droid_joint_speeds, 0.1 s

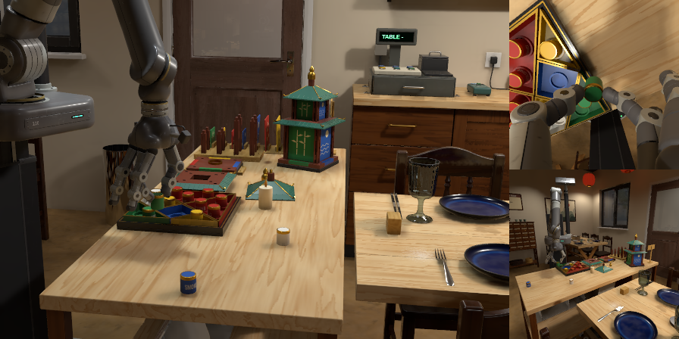R joints -22 26 -16 129 8 31 83, 466 58 104, 0 0 -100, -11 -99 0, 24, tips 0 -26 176, 30 97 176, 0 22 177, -30 97 176. Torso joints 817. Base. Camera 1417 -949 515, -54 80 -25, 83 56 2

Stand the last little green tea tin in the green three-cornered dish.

[-0.37, -0.27, -0.01, 0.55, 0.10, -0.34, 0.38, 0.94, 0.000, 0.000, 0.000, 0.000, 0.000, 0.000, 0.000, 0.000, 0.000, 0.000, 0.000, 0.000, 0.000, 0.000, 0.000, 0.00]
